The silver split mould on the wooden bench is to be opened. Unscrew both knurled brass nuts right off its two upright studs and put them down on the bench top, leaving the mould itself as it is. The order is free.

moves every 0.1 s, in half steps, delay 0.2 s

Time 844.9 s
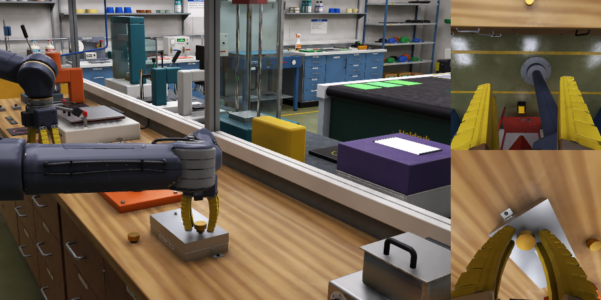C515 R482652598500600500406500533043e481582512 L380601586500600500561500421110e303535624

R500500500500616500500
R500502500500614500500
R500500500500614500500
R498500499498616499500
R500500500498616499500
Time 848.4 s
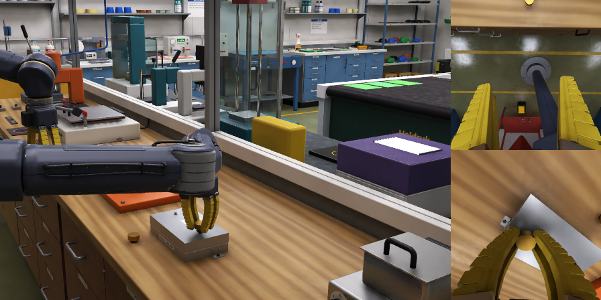C515 R482652598500600500404500529022e481580512 L380601586500600500561500421110e303535624

R498502503500384500500
R498502503499384502500
R499502502499384502500
R498502503500384500500
R498502503500384500500
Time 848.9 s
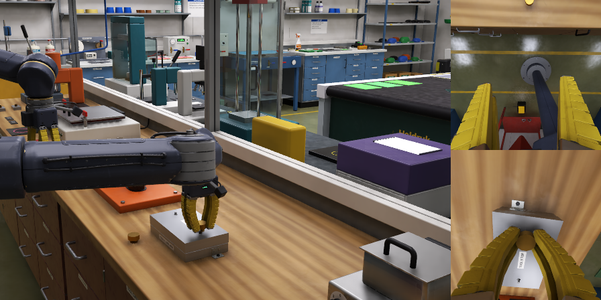C515 R482652598500600500430500429022e481576513 L380601586500600500561500421110e303535624

R498502503500384500500
R499504502500384500500
R499504502500410500500
R499504502500456500500
hold
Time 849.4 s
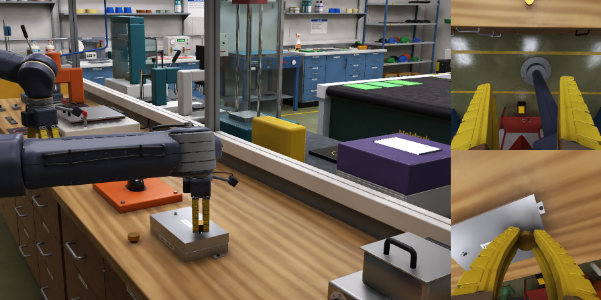C515 R482651598500600500528500404022e481572514 L380601586500600500561500421110e303535624

hold
R499504502500500500521
hold
hold
hold
